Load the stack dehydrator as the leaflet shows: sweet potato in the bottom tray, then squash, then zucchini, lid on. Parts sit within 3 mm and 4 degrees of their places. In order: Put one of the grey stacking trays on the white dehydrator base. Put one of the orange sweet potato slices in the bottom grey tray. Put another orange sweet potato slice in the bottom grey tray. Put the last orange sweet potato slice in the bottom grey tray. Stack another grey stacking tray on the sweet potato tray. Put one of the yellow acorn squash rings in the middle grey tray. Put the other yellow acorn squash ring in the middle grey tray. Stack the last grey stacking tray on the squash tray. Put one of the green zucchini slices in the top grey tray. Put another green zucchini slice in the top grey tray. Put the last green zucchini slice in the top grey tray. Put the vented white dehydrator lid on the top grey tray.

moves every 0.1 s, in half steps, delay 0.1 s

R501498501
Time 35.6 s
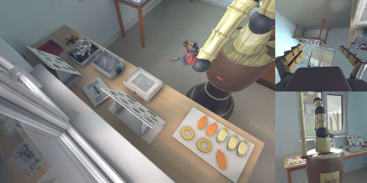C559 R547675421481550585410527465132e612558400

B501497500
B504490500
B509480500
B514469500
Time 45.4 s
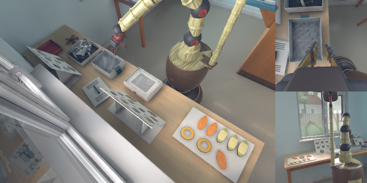C559 R431719477468591527564500577026e542603468

R485552519
R492552509
R500548503
R503538500
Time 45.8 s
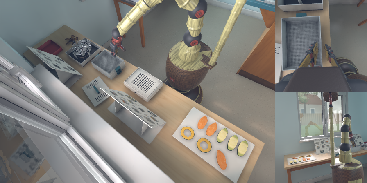C559 R427729481469591527564500576026e535608469

R503528500
R503514500
hold
hold
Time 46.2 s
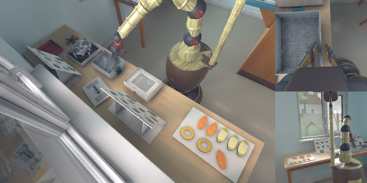C559 R427736481469591527564500577026e532610469

R503496500500500500474
hold
hold
hold
hold
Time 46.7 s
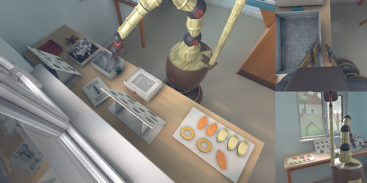C559 R427736481469591527564500577026e532610469

hold
hold
hold
hold
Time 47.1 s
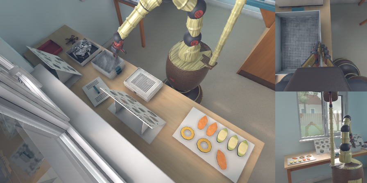C559 R427736481469591527564500577003e532610469

hold
hold
hold
R504472499
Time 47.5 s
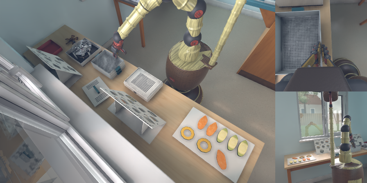C559 R427736481469591527564500577002e532610469

R509448495
R531436475
R561446454
R578458437500502503500
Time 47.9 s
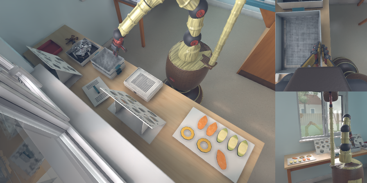C559 R431728478469591527564500577002e537607468

R585472433
R585484433499502501500
R586490432499502501500
R586492432
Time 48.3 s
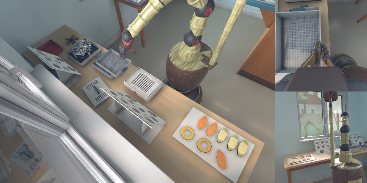C559 R446723466467590527565501576002e552602466

R588494430499502501500
R588498430
R585500430
R586502432497502500500
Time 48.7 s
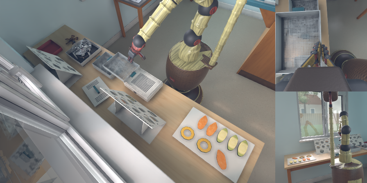C559 R465723450466590528566502575002e565600465

R586504432
R588504433496502501500
R585506433
R583508434499500501500
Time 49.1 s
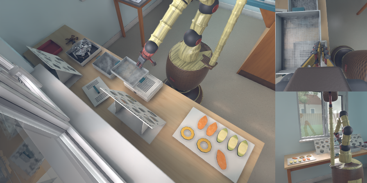C559 R483724436465590527567503574002e573599466

R578510437499500501500
R563514450
R543512467
R522508486
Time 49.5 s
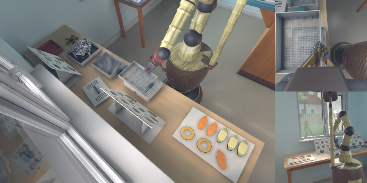C559 R497726425464589527567504574002e577600466

R507502496
hold
hold
hold
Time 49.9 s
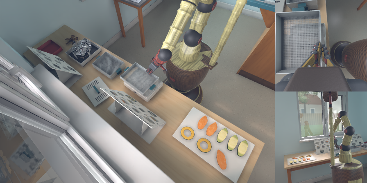C559 R499727423465590527567504574002e577600466

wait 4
R510510502497500503500
R521520503497498503500
R522522504
R517516504
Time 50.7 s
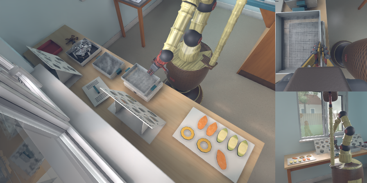C559 R501730423464590526567505574002e577601466

R511512504
R508508503
R508502503
R508500503
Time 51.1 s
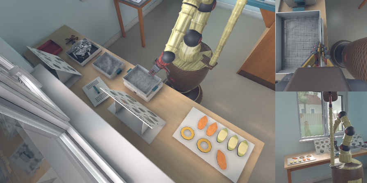C559 R503733423464590526566505575002e577601466

R504500502499500496500
R501502501499500493500
R499502501502500493500
R499502501502500496500
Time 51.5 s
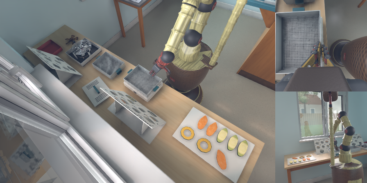C559 R504734423466591525566504575002e576601465

R499500501
hold
R501498504500500500500
hold
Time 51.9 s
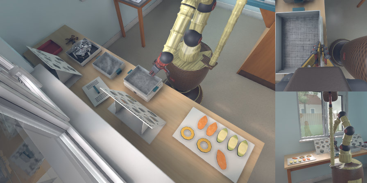C559 R504735423468591526566502575002e575601464

hold
hold
R503498503500500500514
hold
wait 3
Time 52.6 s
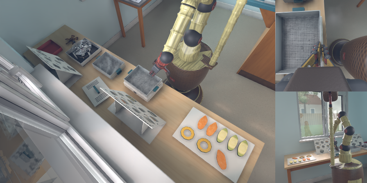C559 R504735423469591526567502575002e575601464

hold
hold
hold
hold
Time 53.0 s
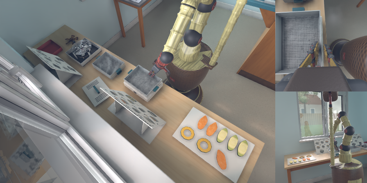C559 R504735423469591526566501575020e575601464

hold
R500472503
R500442500500500500537
R502414487499496499500
R507406472499488496500
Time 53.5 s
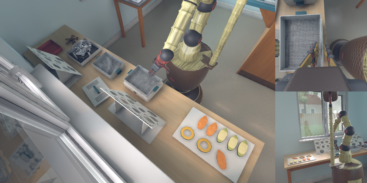C559 R505728423468591526566501575020e578600467

R522412449499474493500
R538428432499462490500
R553444418499452487500
R561456415497448487500
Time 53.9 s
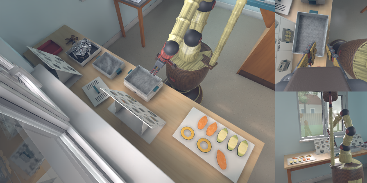C559 R510711412469593519550499587044e583597473

R564468412496448490500
R568476414496450490500
R571484411496452493500
R572490412496454493500
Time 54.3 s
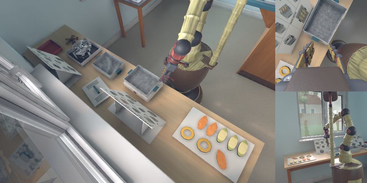C559 R524705394470595507516498599057e584595475

R573498414496456496500
R573504414495458497500
R575508415496458498500
R575514415496458498500
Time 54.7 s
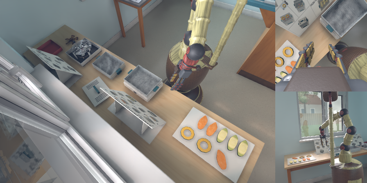C559 R537705378471596497489500599057e582595471

R576520417494460500500
R576526417494460500500
R574532421496458501500
R573536422494458502500
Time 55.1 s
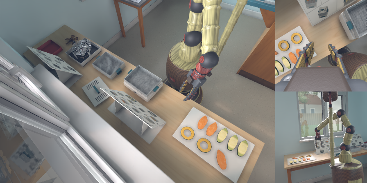C559 R554710359472595486459501591057e581596462

R574544427494460505500
R574550430494460505500
R571558432494460505500
R566562436494464505500
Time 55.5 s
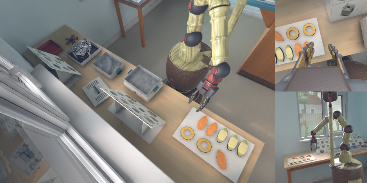C559 R568719343473594477435501576057e583599450

R563568444494470505500
R558570451496478504500
R546562465
R531546475497494500500
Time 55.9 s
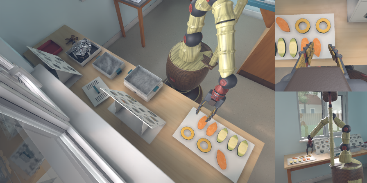C559 R579731333474592470423499564057e587605436

R515524490
hold
hold
hold
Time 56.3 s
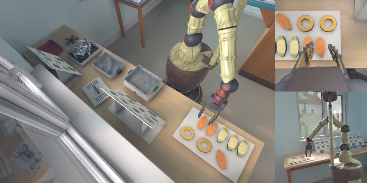C559 R584738329475592469422499562057e589608431

R501518499
R503536497
R501546499
R503540500
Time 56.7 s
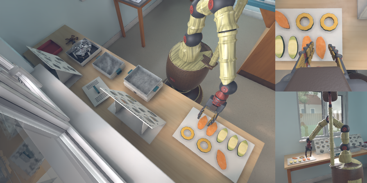C559 R584743329475592469422500562057e589610428

R501534504
R501524504
R500510503
hold
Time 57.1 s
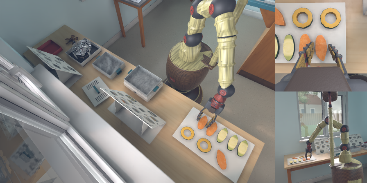C559 R584750329475592469422500562057e590614425

hold
R500496503500500500487
hold
hold
hold
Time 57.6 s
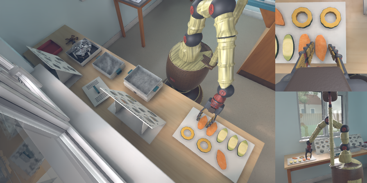C559 R584750329475592469422500562055e590614424

hold
hold
hold
hold
R499472501
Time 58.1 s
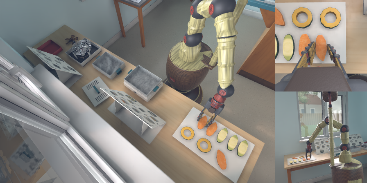C559 R584750329475592469422500562046e590614424

R494444505
R473418524
R449414548500502500500
R424424567
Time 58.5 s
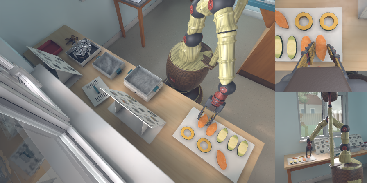C559 R583743329475592469421500562046e588609430

R410438577
R404456585
R403462586501504501500
R400470589
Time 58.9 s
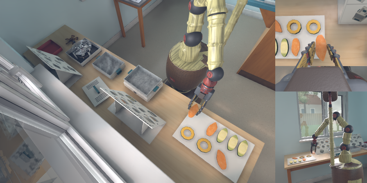C559 R565729345476592468422501562046e582601449

R398474587501504501500
R398478590
R398482590
R398484590501502501500
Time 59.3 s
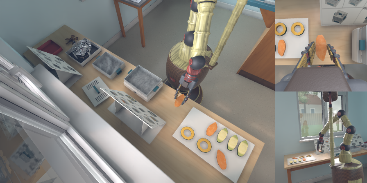C559 R544724362475592469423501564046e581597464

R398486590501504501500
R397488591
R397490591
R397492591
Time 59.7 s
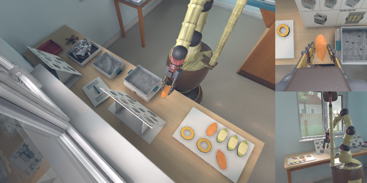C559 R526722378475592469423501564046e583595473

R397492591503504503500
R395496593
R395498593501504501500
R396502594
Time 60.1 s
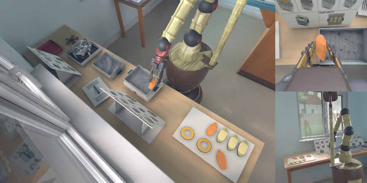C559 R503720398475592469424501565046e584595473

R397504591
R402508589503504503500
R410508582
R429512565
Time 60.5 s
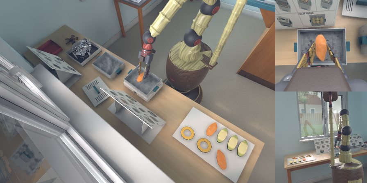C559 R482721415475592469424502566046e577596470

R452514545
R476510524
hold
hold
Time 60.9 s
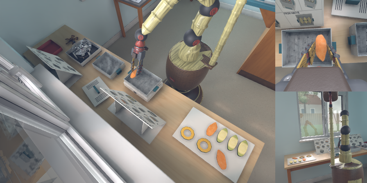C559 R472724425474592469425501566046e569598469

hold
R501516501501502501500
R501536501
R503544500
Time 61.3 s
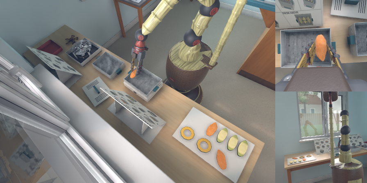C559 R471724425473592470425500567046e569598469

R500536500
R503528503
R503520503
R503510503
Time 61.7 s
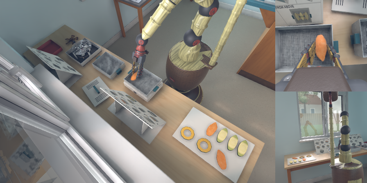C559 R471734425473592471426499567046e564600467

hold
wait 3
R500498500
R500496500500498500506
hold
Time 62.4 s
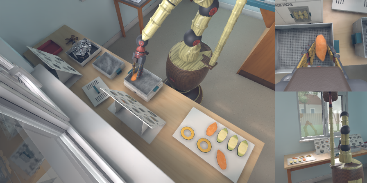C559 R471735425473592471426499567046e563601467

hold
hold
hold
hold
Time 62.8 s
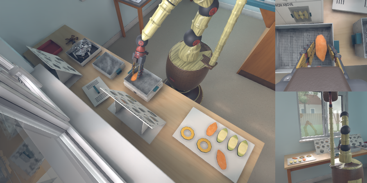C559 R471735425473592470425499566052e563601467

R500472500
R501444499500500500506
R505414485
R518406469
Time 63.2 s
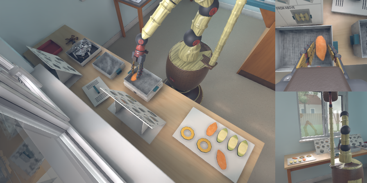C559 R471730425473592470425499566052e566599468

R543428443
R573466422500502500500
R592498411
R598508411499502501500
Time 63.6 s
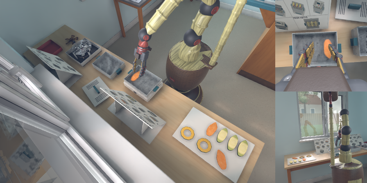C559 R480717414472592471426499567058e577595470

R600514414
R602516416
R600518417497500497500
R600520417
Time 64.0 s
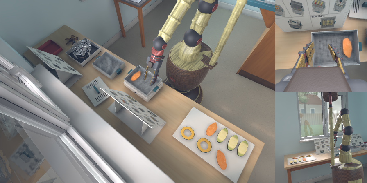C559 R499720397471591472427498568058e582595472

R603522417
R603522417496500498500
R603520417
R603522420
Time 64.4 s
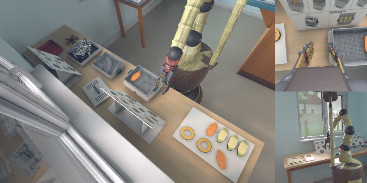C559 R519724379470591472428498569058e580596469

R601522418
R601524418
R601522418
R603522420
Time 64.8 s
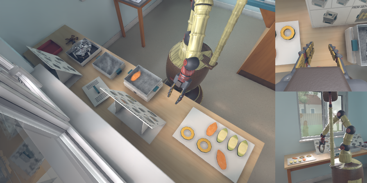C559 R537728365470591471428498569058e579599460

R603522420499500499500
R603522420
R601520418
R600522420
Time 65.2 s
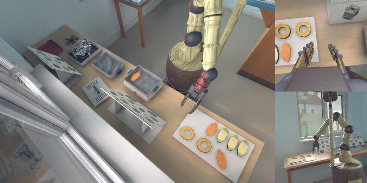C559 R560733346470591472429498570058e582604445

R600522420497500497500
R598520421
R594518425
R586518432
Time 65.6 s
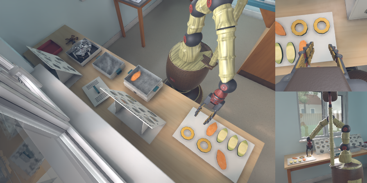C559 R581738329470591471429499570058e589610430

R568514448
R548508463
R524502482
R509498495
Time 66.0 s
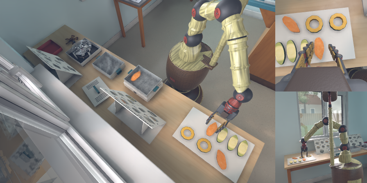C559 R595741317470591471429499570058e596616419

hold
hold
R501518504
R501538504
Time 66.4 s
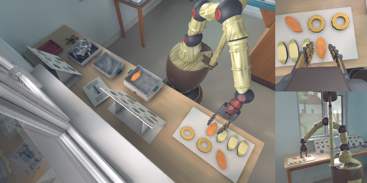C559 R596741316471591471429500570058e596616419

R501544504
R501530501
R500514503
hold
